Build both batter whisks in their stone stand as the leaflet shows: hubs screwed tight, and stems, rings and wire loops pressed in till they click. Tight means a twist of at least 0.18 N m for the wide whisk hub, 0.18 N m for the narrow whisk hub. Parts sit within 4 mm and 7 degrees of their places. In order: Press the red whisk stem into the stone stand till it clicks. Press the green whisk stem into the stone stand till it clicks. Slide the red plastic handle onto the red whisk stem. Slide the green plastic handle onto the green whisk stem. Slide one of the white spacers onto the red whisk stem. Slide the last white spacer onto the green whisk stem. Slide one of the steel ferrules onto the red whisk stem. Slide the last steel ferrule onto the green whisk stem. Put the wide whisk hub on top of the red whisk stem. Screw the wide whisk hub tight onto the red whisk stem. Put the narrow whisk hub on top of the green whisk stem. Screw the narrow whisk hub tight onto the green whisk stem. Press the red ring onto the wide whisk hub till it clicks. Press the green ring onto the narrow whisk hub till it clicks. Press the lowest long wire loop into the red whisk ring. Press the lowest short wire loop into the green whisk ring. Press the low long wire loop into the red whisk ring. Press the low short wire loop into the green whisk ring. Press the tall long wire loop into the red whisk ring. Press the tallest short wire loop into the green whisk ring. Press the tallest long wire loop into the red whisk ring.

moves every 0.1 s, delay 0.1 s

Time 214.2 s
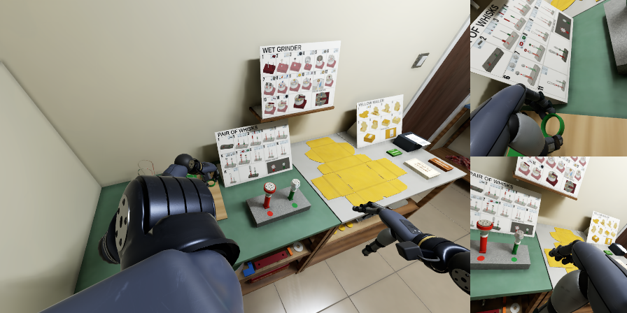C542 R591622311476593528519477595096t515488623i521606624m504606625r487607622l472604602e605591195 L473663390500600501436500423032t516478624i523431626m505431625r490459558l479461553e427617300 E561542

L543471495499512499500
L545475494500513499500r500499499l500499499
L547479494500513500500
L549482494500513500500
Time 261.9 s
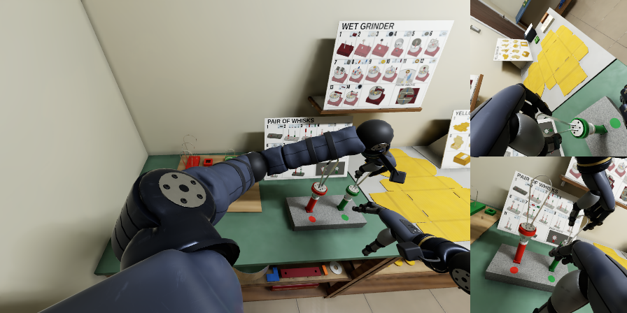C542 R591622311476593528518477595096t515488623i521606624m504606625r487607622l472604602e605591194 L607608350497597526401500488018t515476624i515431625m506455562r490457556l478458551e513594344 E561542

L499501500
hold
hold
L500503500
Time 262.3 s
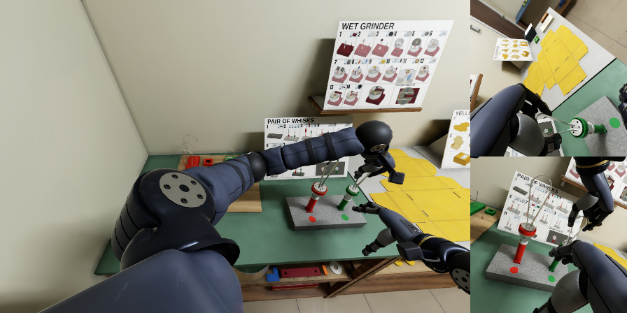C542 R591622311476593528518477595096t515488623i521606624m504606625r487607622l472604602e605591194 L607609350497597526401500488018t515476624i515431625m506455562r490457556l478458551e512595344 E561542

L500507500
L500506500
L500504500
L500506499
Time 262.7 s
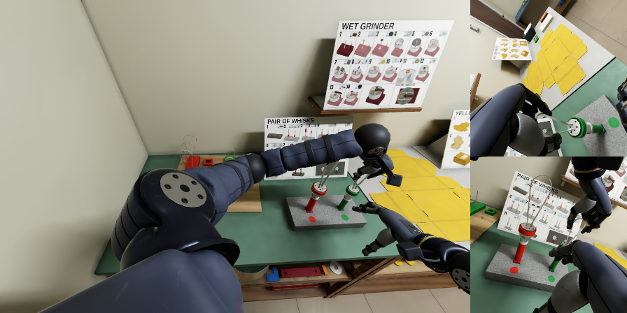C542 R591622311476593528518477595096t515488623i521606624m504606625r487607622l472604602e605591194 L607611350497597526401500488018t515476624i515431625m506455562r490457556l478458551e512595344 E561542

L500510499
L500512500
L500514500499500502500
L500514501
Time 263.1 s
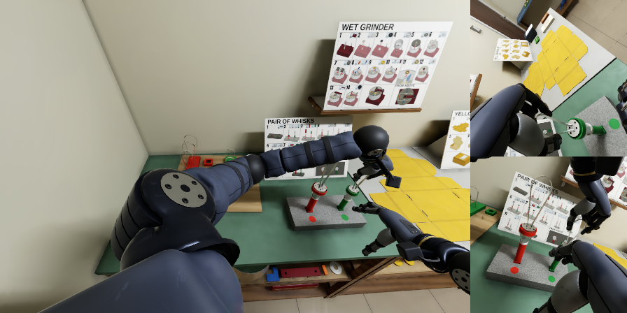C542 R591622311476593528518476595096t515488623i521606624m504606625r487607622l472604602e606591195 L608611350498596526401502488018t515476624i515432625m506455561r490457556l478458551e512596345 E561542

hold
L499507501
L499501501
L500498501
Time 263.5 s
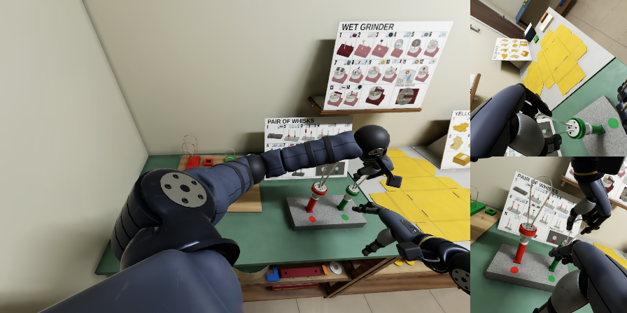C542 R591622311476593528518476595096t515488623i521606624m504606625r487607622l472604602e605591195 L607611350497597526401500488018t515476624i515432625m506455561r490457556l478458551e512596344 E561542

L500495500
L499495499
hold
hold
Lt500492499i501508499
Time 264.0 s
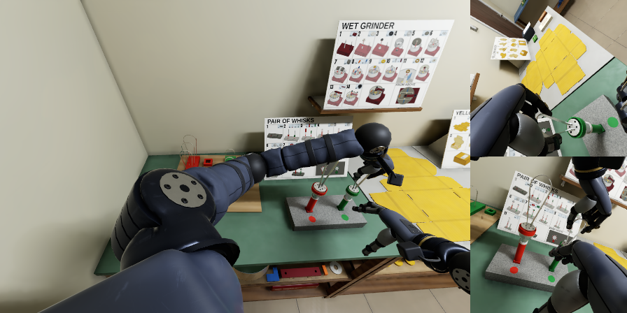C542 R590622310476593527518477595096t515488623i521606624m504606625r487607622l472604602e605591194 L607611350496597525401499488018t516476624i515431625m506455563r490457556l478458551e512595344 E561542

Lt500497500i500503500
Lt500501500i500499500
Lt500502500i500498500
L500498500t500503499i500497499
Lt500504500i500496500
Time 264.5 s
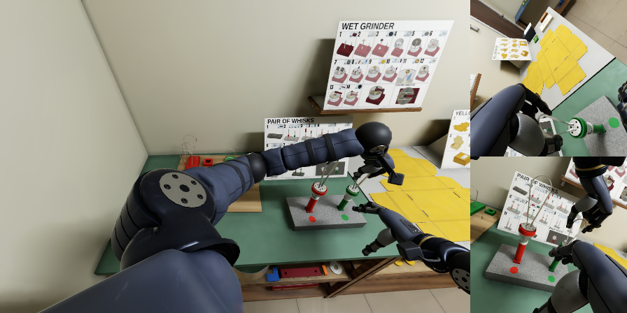C542 R591622311476593528518476595096t515488623i521606624m504606625r487607622l472604602e605591195 L607610350497597526401500488022t516479624i515428626m506455563r490457556l478458551e512595344 E561542

Lt500507500i500493500m500501505r500502504l500501504
Lt500505500m500501506r500501503l500501503
Lm500500506r500502507l501502506
L499500499m500500506r500500504l500501503
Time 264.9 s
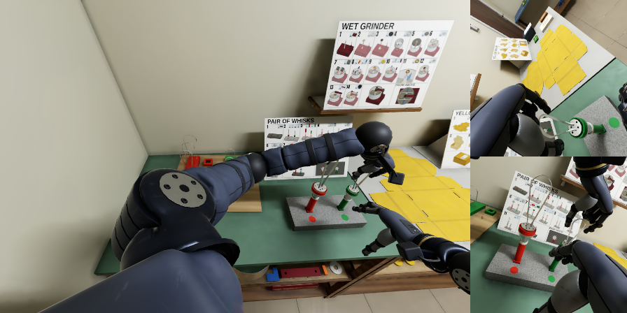C542 R591622311476593528518477595096t515488623i521606624m504606625r487607622l472604602e605591194 L607610350497597525401500488031t515485624i515422625m506456567r490458559l478459554e512595344 E561542

Lm500500506r500500504
Lr500500502l500500502
L500497500r500500502
L500484500
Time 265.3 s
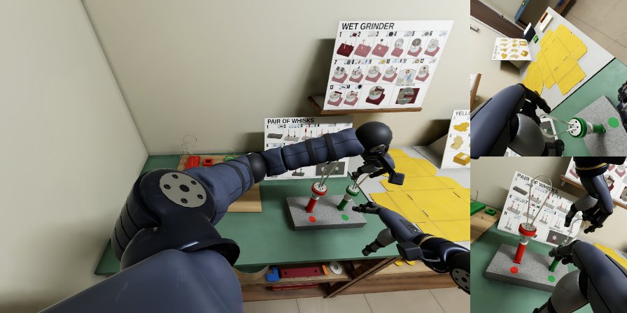C542 R591622311476593528518476595096t515488623i521606624m504606625r487607622l472604602e605591195 L607610350497597525401500488031t516485624i515421625m506456573r490459564l478461557e513595344 E561542

L500468500r500501501l501500502
L500458500r500501501
L500458500
L500473499r500500501
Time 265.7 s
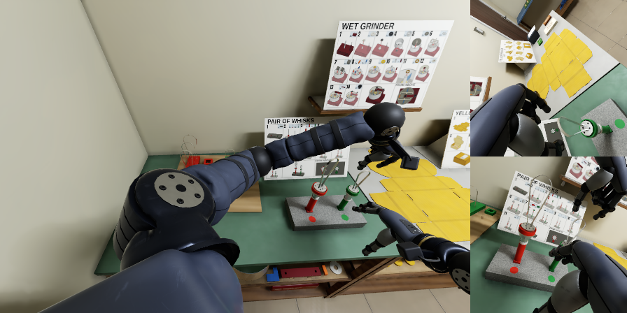C542 R591622311476593528518477595096t515488623i521606624m504606625r487607622l472604602e605591194 L607596350497597526401500488031t516485624i515421625m506456574r490460565l479461559e516590345 E561542

hold
hold
hold
L500500500e498497503
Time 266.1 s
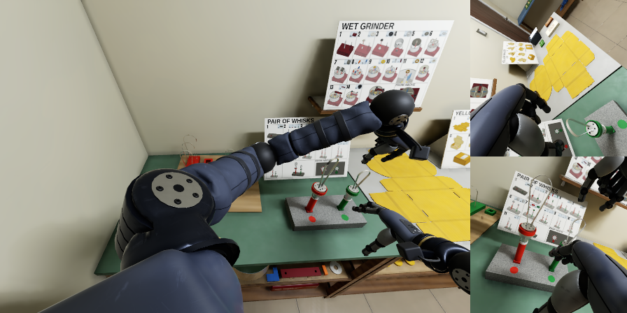C542 R591622311476593528518477595096t515488623i521606624m504606625r487607622l472604602e605591194 L607591350496597525401500488031t516485624i515421625m506456574r490460566l479461560e518586346 E561542

Le495488509
Le490480515
Le489475516
Le489473515
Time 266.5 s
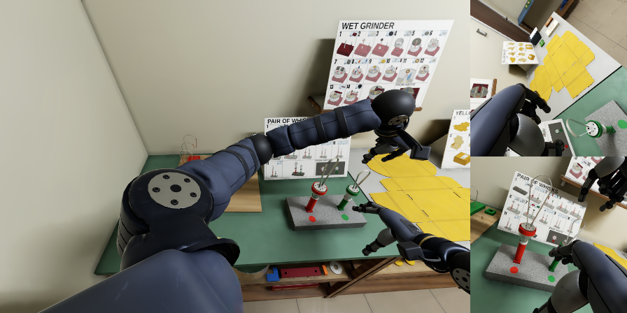C542 R591622311476593528518477595096t515488623i521606624m504606625r487607622l472604602e605590195 L607591350496597526401500488031t516485624i515421625m506456574r490460566l479461560e516581349 E561542

Le490472513
Le491473511
Le492473509
Le492471508
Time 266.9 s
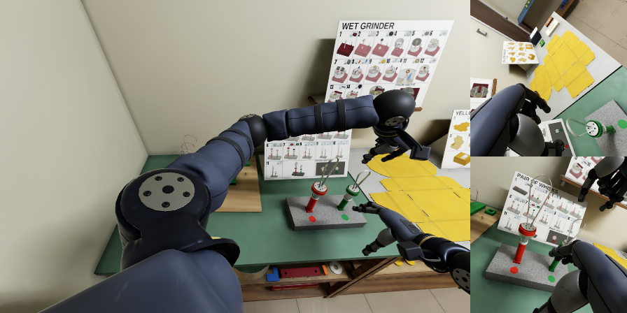C542 R591622311476593528518476595096t515488623i521606624m504606625r487607622l472604602e605590195 L607591350496597526401500488031t516485624i515421625m506456574r490460566l479461560e512569355 E561542

Le494471506
Le493473505
Re500501500 Le496473503
Le497474501
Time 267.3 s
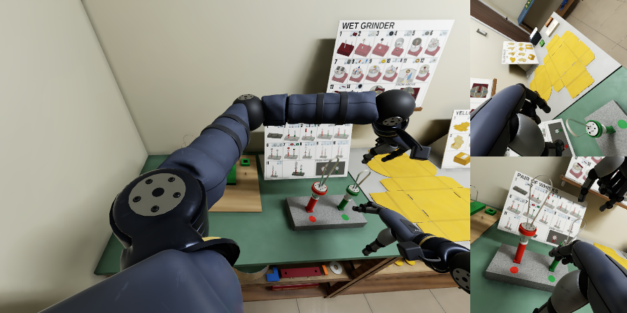C542 R591622311476593527518477596096t515488623i521606624m504606625r487607622l472604602e605590194 L607591350496597526401500488031t516485624i515421625m506456574r490460566l479461560e509557358 E561542

Le497473500
Le497473499
Le497475498
L500499500
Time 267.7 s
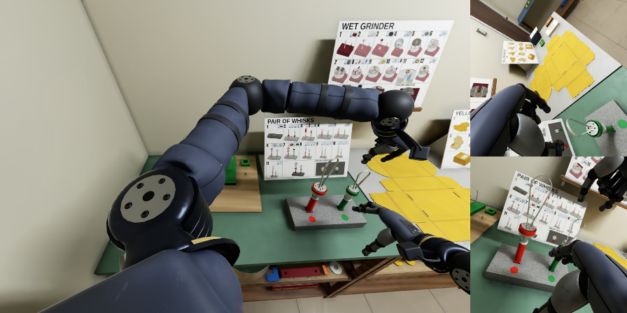C542 R591622311476593528518477595096t515488623i521606624m504606625r487607622l472604602e605591194 L607591350497597525401500488031t516485624i515421625m506456574r490460566l479461560e507545358 E561542

hold
hold
L493489503t500503501i500497500
L483478506t500510501i500490500
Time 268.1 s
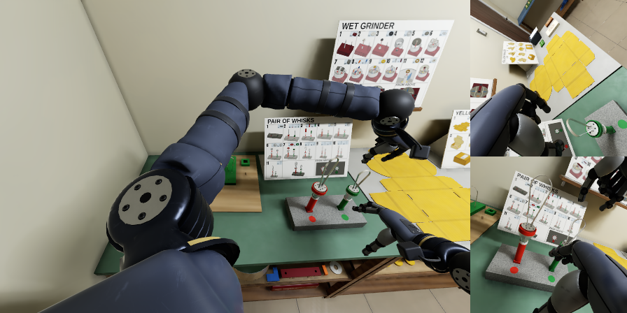C542 R591622311476593528518477595096t515488623i521606624m504606625r487607622l472604602e605591194 L607591350496597525401500488032t516485624i515421625m506456574r490460566l479461560e507542357 E561542

L467478510e467493509
L454486514500501500500e455497511
L448494517e449502510
L447500518500501500500
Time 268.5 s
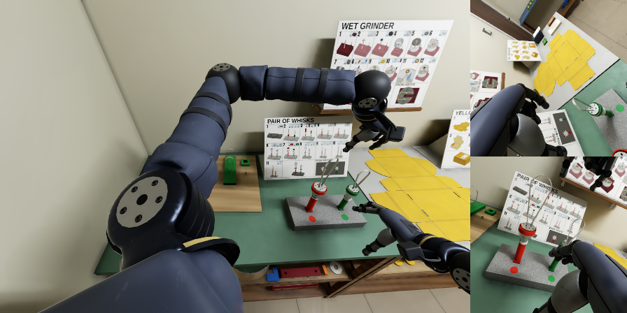C542 R591622311476593528518476595096t515488623i521606624m504606625r487607622l472604602e605591195 L591583355497597526401500488046t515495625i515412625m506456574r490460566l479461560e494540361 E561542

L447505518
L448507517500501501500
L448507517500502501500
L447508517
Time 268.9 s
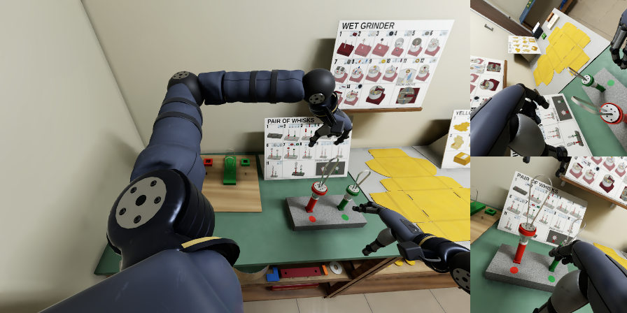C542 R591622311476593528518477595096t515488623i521606624m504606625r487607622l472604602e605591194 L568585363498597526401500490046t516495625i515411625m506456574r490460566l479461560e469545363 E561542

L447508517
L448509517499501501500
L448509517499502501500
L448508518500502500500
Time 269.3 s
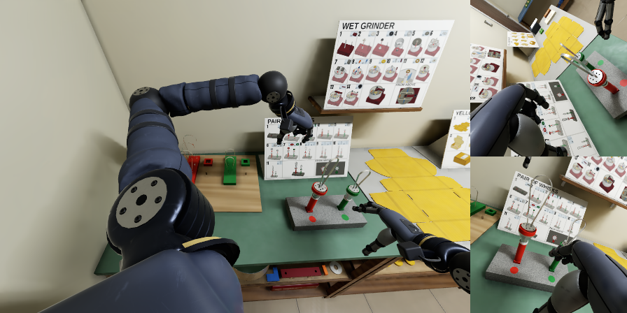C542 R591622311476593528518477595096t515488623i521606624m504606625r487607622l472604602e605591194 L545588370498597526400500492046t516495625i515411625m506456574r490460566l479461560e446552357 E561542

L448508517
L448508517500501501500e462518472
L448508517e466518471
L449508518500502500500e470518470
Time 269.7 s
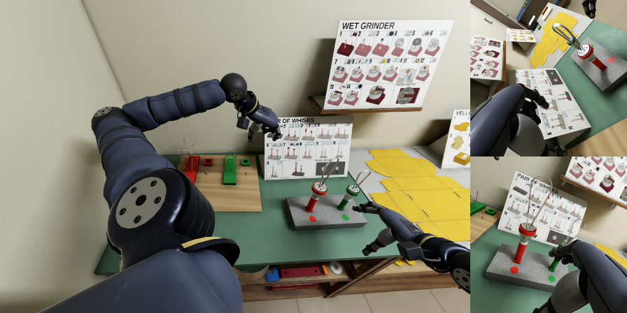C542 R591622311476593528518477595096t515488623i521606624m504606625r487607622l472604602e605590195 L522592378499597526400500494046t516495625i515411625m506456574r490460566l479461560e426559346 E561542

L449508518e473514470
L448509517e477513471
L448509517500501501500e482513474
L448508517500502501500e486512477
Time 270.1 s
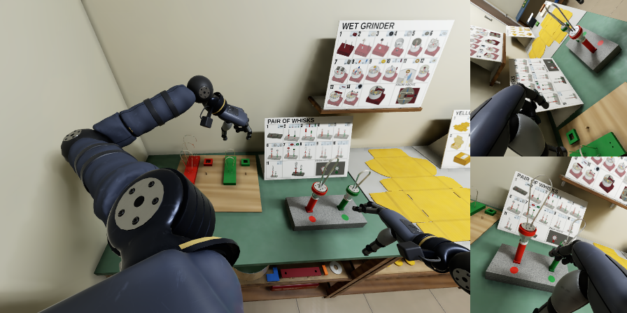C542 R591622311476593528518476595096t515488623i521606624m504606625r487607622l472604602e605591194 L499596386499597526400501496046t516495625i515411625m506456574r490460566l479461560e414566332 E561542

L448508517e488510479
L448508517500501500500e491507483
L449510517e493508485
L449512517500501501500
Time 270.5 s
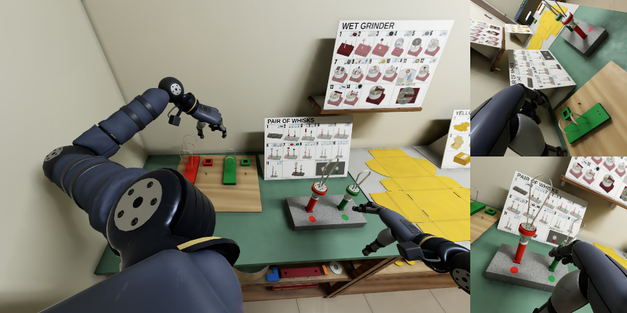C542 R591622311476593528518477595096t515488623i521606624m504606625r487607622l472604602e605591194 L476600393500597526400501498046t516495625i515411625m506456574r490460566l479461560e408571322 E561542

L449514517500501501500
L451516517500501501500
L454523516500501501500
L459529513500501500500
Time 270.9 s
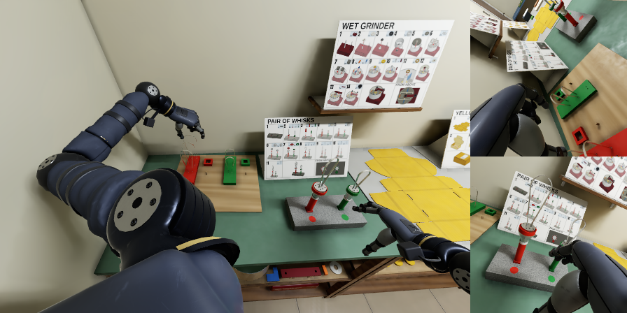C542 R591622311476593528518476595096t515488623i521606624m504606625r487607622l472604602e605591195 L454606401500597526400500500046t516495625i515411625m506456574r490460566l479461560e407573319 E561542

L473532509
L488530504
L497518501
L500506500
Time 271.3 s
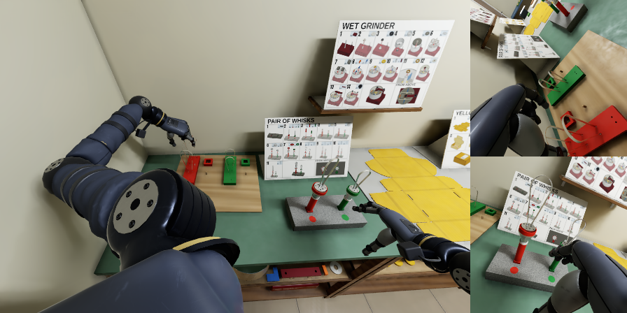C542 R591622311476593528518477595096t515488623i521606624m504606625r487607622l472604602e605591194 L444620404501597525400501501046t516495625i515411625m506456574r490460566l479461560e408576318 E561542

hold
hold
L499511499500499500500e501507498
L499521499500498500500e502511496
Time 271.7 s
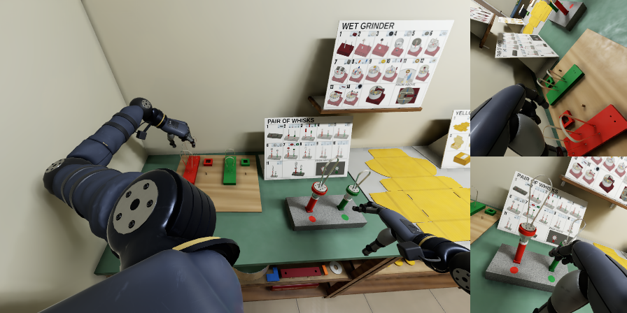C542 R591622311476593528518476595096t515488623i521606624m504606625r487607622l472604602e605591195 L444620404500597526400500500046t516495625i515411625m506456574r490460566l479461560e408577318 E561542

L499523499
L499520499
L500517499
L501512500
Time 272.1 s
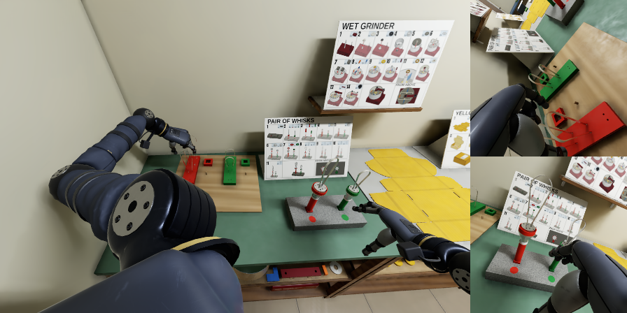C542 R591622311476593528518476595096t515488623i521606624m504606625r487607622l472604602e605591194 L444630404500597526400500499046t516495625i515411625m506456574r490460566l479461560e409581317 E561542

L500506500
hold
hold
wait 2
Lt500498500i500504500
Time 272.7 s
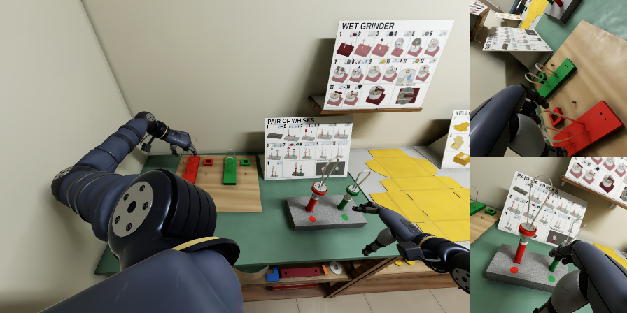C542 R591622311476593528518477595096t515488623i521606624m504606625r487607622l472604602e605591194 L444633404500597526400500499046t516495625i515411625m506456574r490460566l479461560e409582317 E561542

Lt500490500i500510500
L500500500i500506500
Lt500492500i500505500
Lt500503500
Lt500499500i500508500m500500499r500500499l500500499
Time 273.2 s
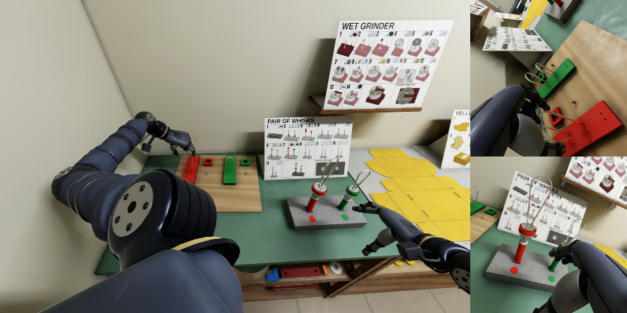C542 R591622311476593528518477595096t515488623i521606624m504606625r487607622l472604602e605591194 L444633404500597526400500499036t516488625i515418625m506456574r490460566l479461560e409582317 E561542

Lt500494499i501511499m500500497r500500497l500500497
Lt500489499i501510499
L500499500t501487499i501511499m500500497r500500497
L500496500t500486499m500500497r500500497l501499498
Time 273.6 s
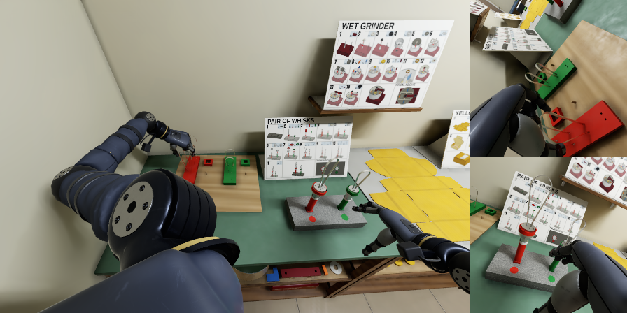C542 R591622311476593528518477595096t515488623i521606624m504606625r487607622l472604602e605591194 L444633404500597526400500499036t515490625i516422625m506456572r490460564l479461557e409582317 E561542

L500492500i500511499m500500497l501499498
L500487500m500500497r500500497l501499498
L500484500t501488499i501512498m500500497r500500497l500500498
L500483500
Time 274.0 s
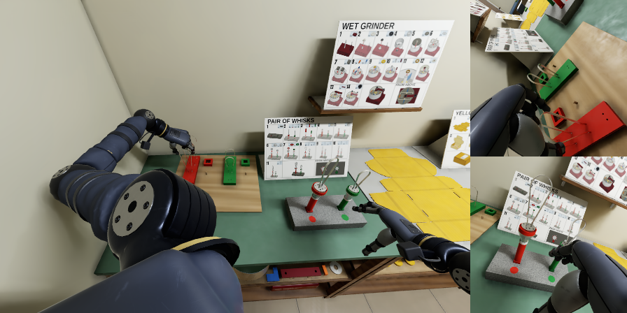C542 R591622311476593528518477595096t515488623i521606624m504606625r487607622l472604602e605591194 L444630404500597526400500499035t515489625i515421626m506456568r490460561l479460555e409581317 E561542

L500484500m500500497r500499497l500500498
L501490499
hold
Lm500499498r499499499l500499499
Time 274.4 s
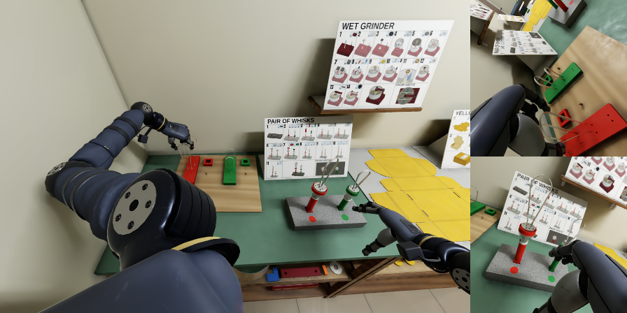C542 R591622311476593528518477595096t515488623i521606624m504606625r487607622l472604602e605591194 L444623404500597526400500499035t515489625i515421625m506456565r490459557l479460553e408579318 E561542

L499500500
L501498500
L509488496500502500500r500499499l500499499
L518478492500504500500
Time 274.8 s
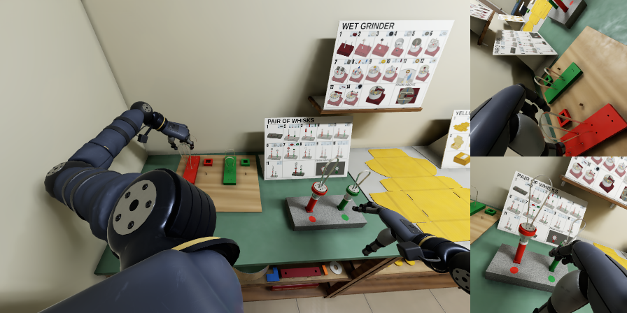C542 R591622311476593528518477595096t515488623i521606624m504606625r487607622l472604602e605591194 L444623404500597526400500499036t515489625i515421625m506455563r490458557l478459552e408579318 E561542

L528471487500506500500
L536468484500508500500
L541469483500509500500
L542471482500510500500e504495510
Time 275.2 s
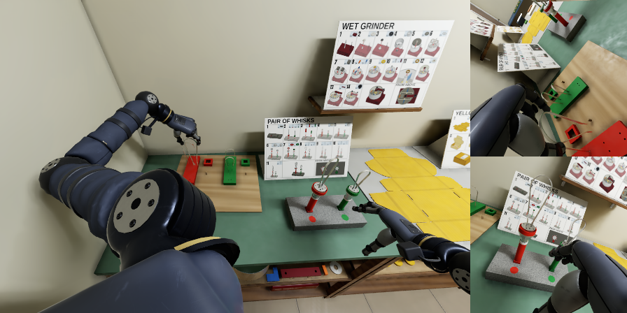C542 R591622311476593528518477595096t515488623i521606624m504606625r487607622l472604602e605591195 L455611399502597526400500507036t515489625i515421625m506455563r490457556l478458551e407575318 E561542

L542471482500510500500e506495513
L542472482499510500500e508493517
L543473482499511500500
L543472481500512500500
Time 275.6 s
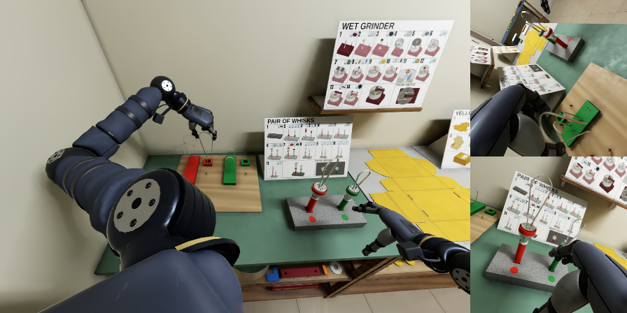C542 R591622311476593527518477595096t515488623i521606624m504606625r487607622l472604602e605591194 L474599391505597525403500522036t515489625i515421625m506455563r490457556l478458551e409572324 E561542

L543472481500512499500
L543473482499512499500
L542473482500512500500
L543473482500512500500
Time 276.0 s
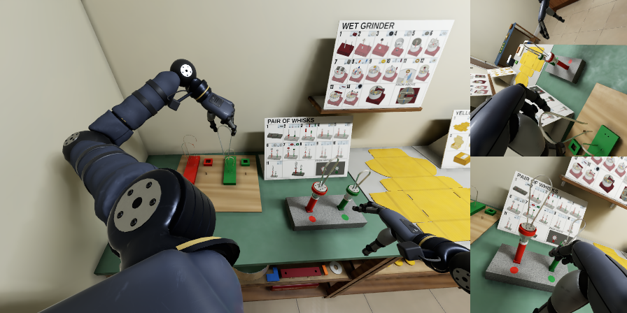C542 R591622311476593528518477595096t515488623i521606624m504606625r487607622l472604602e605591195 L493587383510597524408500540036t515489625i515421625m506455563r490457556l478458551e415567334 E561542

L543473481500512500500
L543472481500513500500
L543473482500513499500
L543473482499512499500
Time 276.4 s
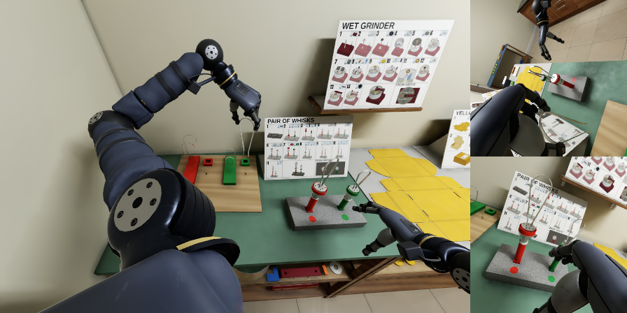C542 R591622311476593528518477595096t515488623i521606624m504606625r487607622l472604602e605591194 L512575374514597522417499556036t515489625i515421625m506455563r490457556l478458551e426560346 E561542

L542473482499512500500
L542473482500512500500
L543473482500511499500
L544473481500511499500e541476514
